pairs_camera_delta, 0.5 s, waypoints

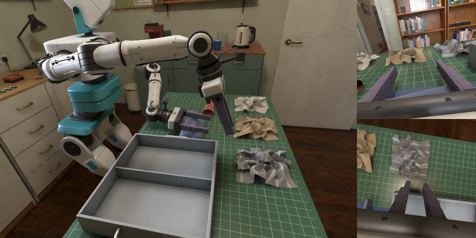R 154 24 601, 38 84 40, -22 50 -84, 32. L 129 22 883, 97 18 -15, -23 50 -84, 100. Base. Camera 508, -5 -86 -50

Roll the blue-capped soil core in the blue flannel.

R: position x=+0 y=+0 z=+0 | L: position x=-50 y=-18 z=+3 rotation rx=-0.2 ry=+0.1 rz=-0.2
